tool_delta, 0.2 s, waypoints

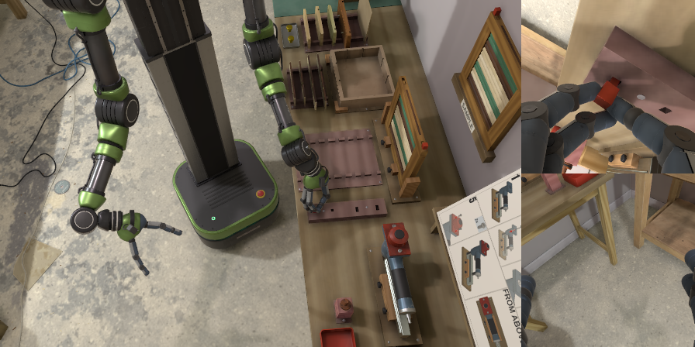R -382 1209 427, 68 56 -48, -61 6 -79, 126, tips 0 -75 146, 12 74 147, -12 74 147. L 99 1343 614, 1 82 -58, 88 27 39, 0, tips 0 8 144, 12 -14 147, -12 1 142. Base. Camera 1395, -6 87 49, 100 7 0

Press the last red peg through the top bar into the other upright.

R500500500500500500500 L487494478t500481490i500522490m500507496 B500500500
